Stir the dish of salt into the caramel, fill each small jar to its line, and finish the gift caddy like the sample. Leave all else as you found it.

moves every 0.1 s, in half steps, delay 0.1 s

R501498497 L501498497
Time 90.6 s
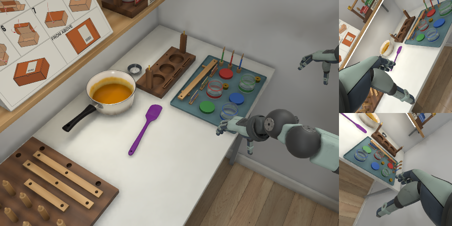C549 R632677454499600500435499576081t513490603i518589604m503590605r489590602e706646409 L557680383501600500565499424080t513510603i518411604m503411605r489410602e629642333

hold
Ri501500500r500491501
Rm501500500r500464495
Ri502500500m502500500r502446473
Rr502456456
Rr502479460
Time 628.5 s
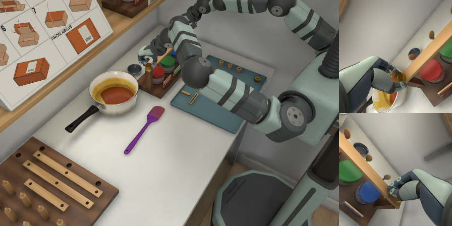C549 R519705545499600501414499552000t513537603i520541605m505540604r492536547e603638500 L488704493500600500586500448013t512480605i513443606m505464563r492466555e527646417

Lt501497499i500503499
Lt501491498i501506498m500500498r500500499
Lt501488497i501508497m501500497r500500497
Lt501489498
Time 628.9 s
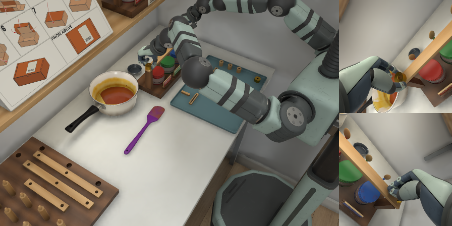C549 R519705545499600501414499552000t513537603i520541605m505540604r492536547e603638500 L488704493499600500586500448013t512479604i513445606m505464562r492466555e527646417

Lm500500497
Lt501491498m500500497r500500498
Lr500500498
Lm500500497r500500498
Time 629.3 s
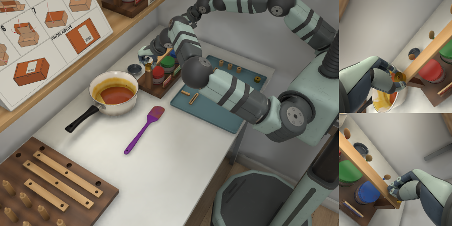C549 R519705545499600501414499552000t513537603i520541605m505540604r492536547e603638500 L488705493500600500586500448012t512479604i513445605m505464558r492466552e527646417

hold
Lm500500497r500500498
hold
hold
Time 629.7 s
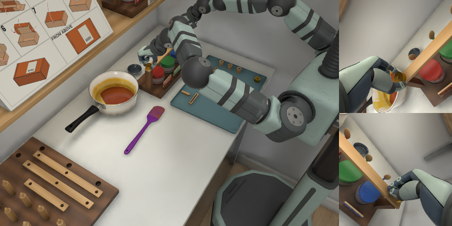C549 R519705545499600501414499552000t513537603i520541605m505540604r492536547e603638500 L488705493500600500586500448012t512479604i513445605m505464555r492466550e527646417

Lm500499499r500499498
hold
hold
hold
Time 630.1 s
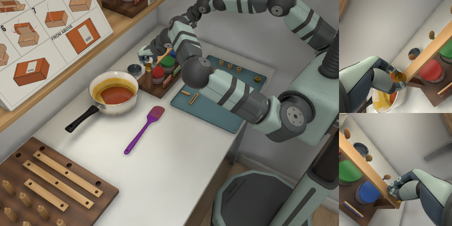C549 R519705545499600501414499552000t513537603i520541605m505540604r492536547e603638500 L488705493500600500586500448012t512479604i513445605m506463553r492465548e527646417

Lm500499499r500499499
hold
hold
Lt501494499i501506499m500500501r500501501
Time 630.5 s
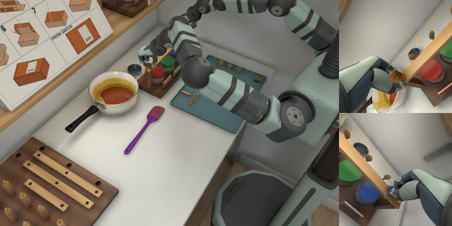C549 R519705545499600501414499552000t513537603i520541605m505540604r492536547e603638500 L488704493500600500586500448013t512479604i513445605m505462553r492464547e527646417

Lt500503500i500497500m500501502r500501502
Lt500505500i500495500m500501503r500501503
hold
Lt501502500i499497500m500500502r500500502
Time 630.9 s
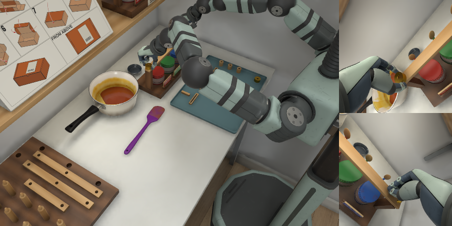C549 R519705545499600501414499552000t513537603i520541605m505540604r492536547e603638500 L488704493499600500586500448017t512482604i513441605m505463555r492465549e527646417

Lt502501500i499499500m500500502
Lt502499500i500501500r500500501
Lt501496500i500504500r500500501
Lt500491499i501510499m500500501
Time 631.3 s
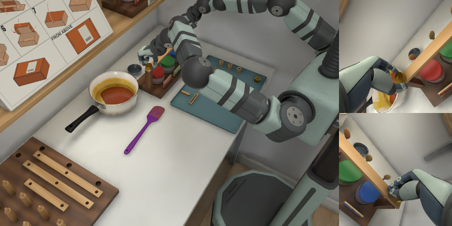C549 R519705545499600501414499552000t513537603i520541605m505540604r492536547e603638500 L488704493499600500586500448019t514483604i512440605m505463557r492465550e527646417

Lt500487498i502513498
Lt498489498i502512498m500500501r500500501
Lt498489498
Lt496489498i502510497
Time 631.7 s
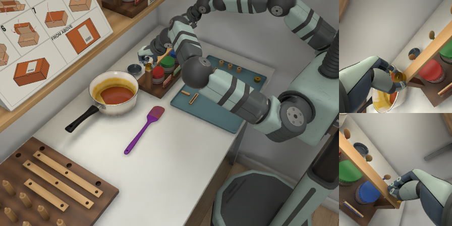C549 R519705545499600501414499552000t513537603i520541605m505540604r492536547e603638500 L488704493499600500586500448012t513479604i513445606m506463558r492465551e527646417

Li504511497
Lt495488498m500500501
Lt496486498i505512497
Lt496485498i503513497
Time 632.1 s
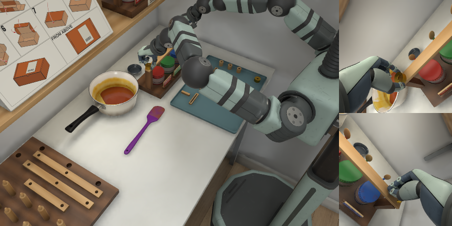C549 R519705545499600501414499552000t513537603i520541605m505540604r492536547e603638500 L488704493499600500586500448012t509479605i516445606m506463558r492465552e527646417

Li502513497
Lt499485498i500513496
Lt496496499i504503499
Lt495499499i505500499
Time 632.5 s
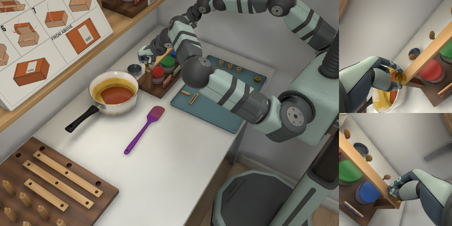C549 R519705545499600501414499552000t513537603i520541605m505540604r492536547e603638500 L488704493499600500586500448006t502475605i524449606m506463559r492465552e527646417

Lt495501500i504498500
Lt499504500i500496500
Lt506507500i493493500
Lt514508500i487492500
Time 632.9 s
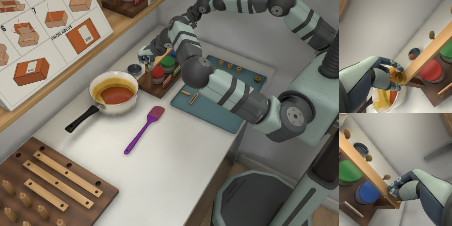C549 R519705545499600501414499552000t513537603i520541605m505540604r492536547e603638500 L488704493499600500586500448007t496475604i528448605m506463559r492465552e527646417

Lt516507500i486494500
Lt511502500i490499500
Lt505494499i496506499
Lt502488498i500512498
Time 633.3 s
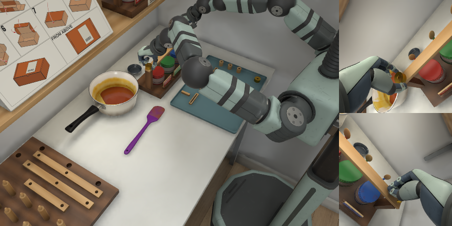C549 R519705545499600501414499552000t513537603i520541605m505540604r492536547e603638500 L488704493499600500586500448018t512483605i513440605m506463559r492465552e527646417

Lt501487498i502513498
Lt498490498
Lt497490498
Lt496489498i503511497
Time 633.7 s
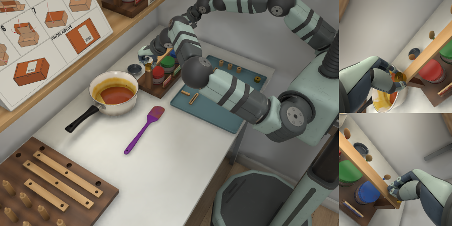C549 R519705545499600501414499552000t513537603i520541605m505540604r492536547e603638500 L488704493499600500586500448012t512479604i513445606m506463559r492465552e527646417

Lt496488498i504511497
Lt495487498i505512497
Lt496486498i505512497
Lt496485498i503513497
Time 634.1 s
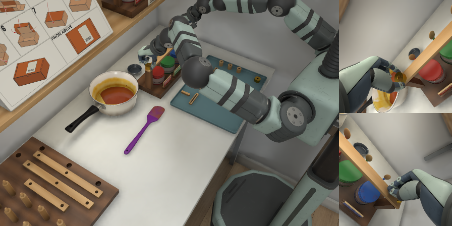C549 R519705545499600501414499552000t513537603i520541605m505540604r492536547e603638500 L488704493499600500586500448011t508478605i518446606m506463559r492465552e527646417

Li501513497
Lt498485498
Lt499491499i500508498
Lt495496499i503502499
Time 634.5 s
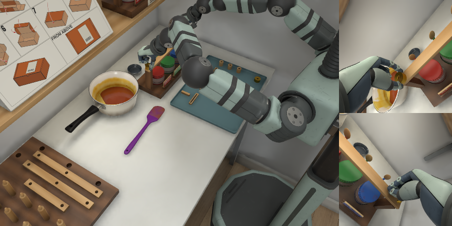C549 R519705545499600501414499552000t513537603i520541605m505540604r492536547e603638500 L488704493499600500586500448007t503476606i524449606m506463559r492465552e527646417

Lt492500498i504499499
Lt495501498i502497499
Lt502505499i496494499
Lt511508500i490492500
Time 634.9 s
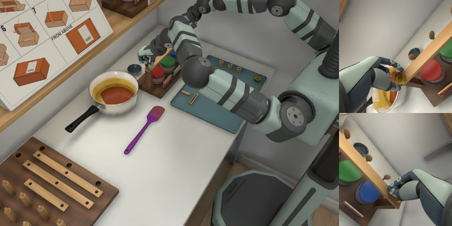C549 R519705545499600501414499552000t513537603i520541605m505540604r492536547e603638500 L488704493499600500586500448007t497475604i528448605m506463559r492465552e527646417

Lt514507500i486493500
Lt499499500i501501500
Lt502500500i499499500m500500502r500500502
Lt505501500i496498500m500500504r500501504
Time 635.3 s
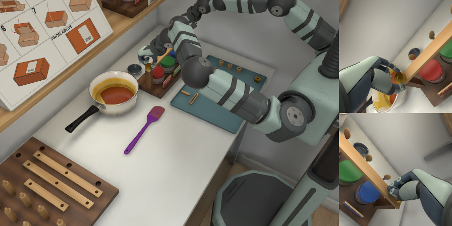C549 R519705545499600501414499552000t513537603i520541605m505540604r492536547e603638500 L488704493499600500586500448016t505481604i520442605m506463559r492465552e527646417

hold
hold
Lt502495500i498500500
Li499504500
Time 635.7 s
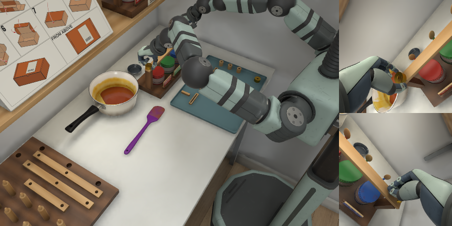C549 R519705545499600501414499552000t513537603i520541605m505540604r492536547e603638500 L488704493499600500586500448019t512483604i514439605m506463562r492466556e527646417

hold
Lt500501500i500504500
Li500504500
Lt500498500i500501500
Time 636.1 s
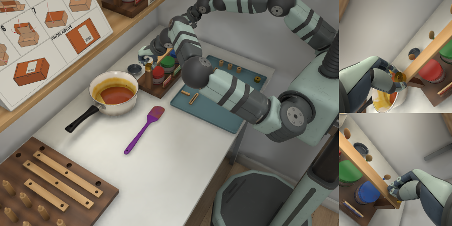C549 R519705545499600501414499552000t513537603i520541605m505540604r492536547e603638500 L488704493499600500586500448015t513481605i513442605m506463563r492466556e527646417

Lt500492499i500504499m500500499r500500499
Lt501488497i501507498m500500497r500500497
hold
Li501508498m500500497
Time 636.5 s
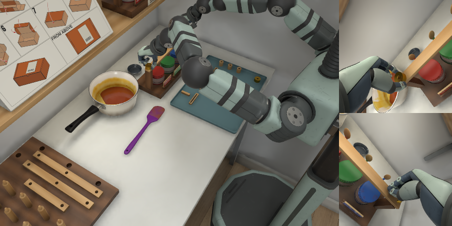C549 R519705545499600501414499552000t513537603i520541605m505540604r492536547e603638500 L488704493500600500586500448013t513479605i513444605m506463561r492466554e527646417

Lt500490498m500500497r500500498
Lr500500498
Lm500500497r500500498
hold
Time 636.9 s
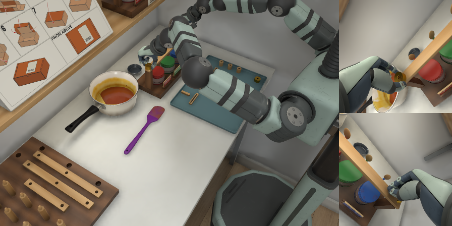C549 R519705545499600501414499552000t513537603i520541605m505540604r492536547e603638500 L488704493499600500586500448013t513479604i513444605m506463558r492466551e527646417

Lm500500497r500500498
hold
hold
Lm500499498r500499498
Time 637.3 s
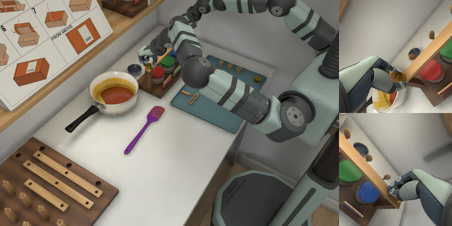C549 R519705545499600501414499552000t513537603i520541605m505540604r492536547e603638500 L488704493499600500586500448013t513479604i513444605m506463555r492466549e527646417

hold
hold
hold
Lr500499499
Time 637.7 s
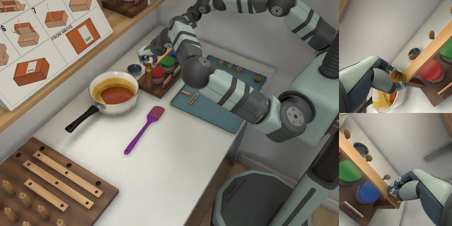C549 R519705545499600501414499552000t513537603i520541605m505540604r492536547e603638500 L488704493499600500586500448013t513479604i513444605m506462553r492465548e527646417

hold
hold
Lt500493499i501507499m500500501r500500501
Lt500502500i500497500m500500502r500501502
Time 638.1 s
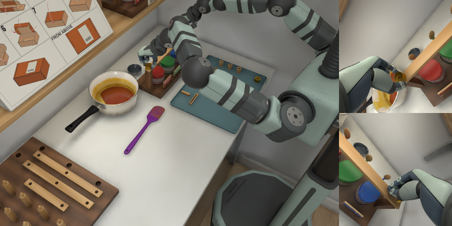C549 R519705545499600501414499552000t513537603i520541605m505540604r492536547e603638500 L488704493499600500586500448014t513479604i513444605m506462553r492464547e527646417

Lt500505500i500495500
Lm500500502r500501502
Lm500500502r500500502
Lr500500502
